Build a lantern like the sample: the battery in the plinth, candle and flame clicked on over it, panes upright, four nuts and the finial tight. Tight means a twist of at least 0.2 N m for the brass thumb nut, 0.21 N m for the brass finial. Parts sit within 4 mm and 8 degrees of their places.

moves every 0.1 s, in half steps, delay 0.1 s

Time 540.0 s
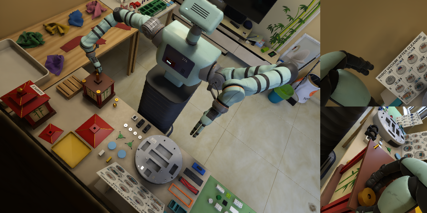C558 R448782475500600499577500436033t512516604i520562605m506562605e475705529 L580671330500600499561501579080t513510603i518411604m503410605e663623377

R500496500503410501500
R500496500503444501500
R501496502503480501500
hold
hold
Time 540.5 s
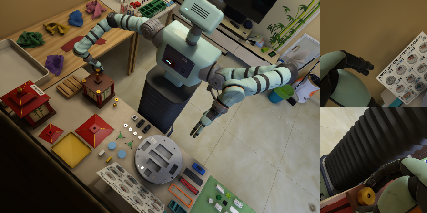C558 R448782475500600499599500484033t512516604i520562605m506562605e470707521 L580671330500600499561501579080t513510603i518411604m503410605e663623377

Rt501503500i500497500m500498500
Rt501505500i500495500m500496500
Ri500495500
Rt500504500i500495500m500496500
Rt500504500i500495500m500496500
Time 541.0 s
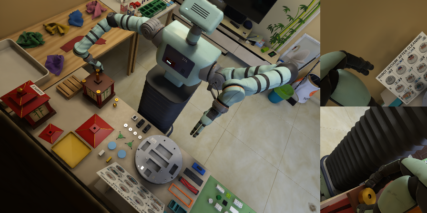C558 R448782475500600500599500484024t513521604i520557605m505558605e470707521 L580671330500600499561501579080t513510603i518411604m503410605e663623377

Rt500504500i500495500m500496500
Rt500499500i500499500m500496501
Rt500501499i499498499m500501500
Rt500507498i499496499m500499499
Rt501513497i499494498m500497498
R502498499500506500500t501513497i499494498m500495498
